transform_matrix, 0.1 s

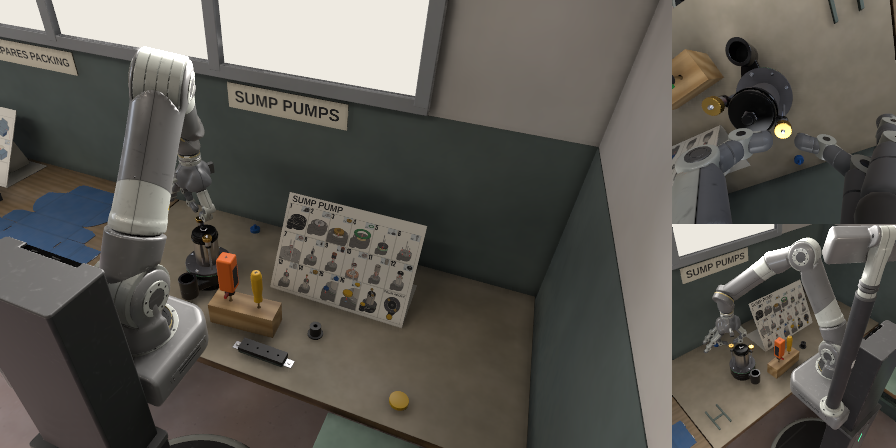R 530 200 210, 0 -1 -100, 45 89 -1, 25, tips 0 -25 158, 30 119 162, 0 23 160, -30 121 160. Base. Camera -397 -571 1029, 76 28 -59, 37 -93 4
matrix: -0.895 0.447 0.003 0.530 0.447 0.895 -0.012 0.200 -0.009 -0.009 -1.000 0.210; gripper: 0.025; thumb: 0.000 -0.025 0.158; index: 0.030 0.119 0.162; middle: 0.000 0.023 0.160; ring: -0.030 0.121 0.160
base: 0.000 0.000 0.000

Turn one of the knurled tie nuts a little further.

matrix: -0.851 0.525 0.002 0.524 0.525 0.851 -0.013 0.194 -0.008 -0.010 -1.000 0.221; thumb: 0.000 -0.026 0.158; index: 0.030 0.124 0.158; ring: -0.030 0.124 0.157
